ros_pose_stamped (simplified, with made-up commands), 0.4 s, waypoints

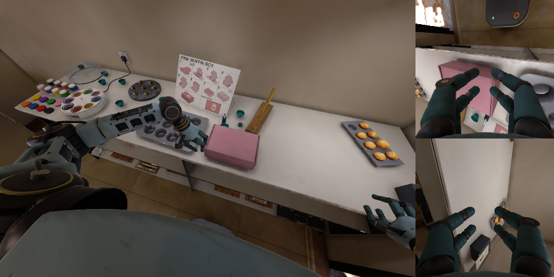R 384 -505 174, 82 -1 -58, 58 0 82, 32, tips 18 -24 131, 19 24 131, -19 25 132, -19 -24 132. L 419 161 169, 2 -43 -90, 0 90 -43, 18, tips 19 18 132, 19 -17 131, -19 -17 131, -19 17 131. Base. Head 18 55. Camera 122 30 693, 54 17 -82, 31 -95 0
right_pose: {position: {x: 0.3837, y: -0.5050, z: 0.1735}, orientation: {x: 0.629, y: 0.626, z: 0.323, w: 0.328}}
right_gripper: {position: 0.0320}
right_thumb: {thumb_x: 0.0184, thumb_y: -0.0240, thumb_z: 0.1312}
right_index: {index_x: 0.0186, index_y: 0.0242, index_z: 0.1311}
right_middle: {middle_x: -0.0186, middle_y: 0.0246, middle_z: 0.1316}
right_ring: {ring_x: -0.0186, ring_y: -0.0242, ring_z: 0.1315}
left_pose: {position: {x: 0.4192, y: 0.1613, z: 0.1689}, orientation: {x: -0.003, y: 0.975, z: -0.221, w: 0.011}}
left_gripper: {position: 0.0182}
left_thumb: {thumb_x: 0.0187, thumb_y: 0.0176, thumb_z: 0.1315}
left_index: {index_x: 0.0186, index_y: -0.0167, index_z: 0.1312}
left_middle: {middle_x: -0.0186, middle_y: -0.0169, middle_z: 0.1311}
left_ring: {ring_x: -0.0186, ring_y: 0.0171, ring_z: 0.1310}
base: {forward: 0.0000, left: 0.0000, turn_left: 0.000}
head: {pan: 0.315, tilt: 0.959}

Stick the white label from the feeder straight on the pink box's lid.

right_pose: {position: {x: 0.3834, y: -0.5094, z: 0.1713}, orientation: {x: 0.629, y: 0.626, z: 0.324, w: 0.327}}
right_index: {index_x: 0.0186, index_y: 0.0243, index_z: 0.1310}
right_middle: {middle_x: -0.0186, middle_y: 0.0247, middle_z: 0.1316}
right_ring: {ring_x: -0.0186, ring_y: -0.0243, ring_z: 0.1315}
left_pose: {position: {x: 0.4188, y: 0.1566, z: 0.1698}, orientation: {x: -0.003, y: 0.976, z: -0.219, w: 0.011}}
left_gripper: {position: 0.0187}
left_index: {index_x: 0.0186, index_y: -0.0171, index_z: 0.1313}
left_middle: {middle_x: -0.0186, middle_y: -0.0172, middle_z: 0.1317}
left_ring: {ring_x: -0.0186, ring_y: 0.0172, ring_z: 0.1310}
base: {forward: -0.0029, left: -0.0794, turn_left: -0.001}
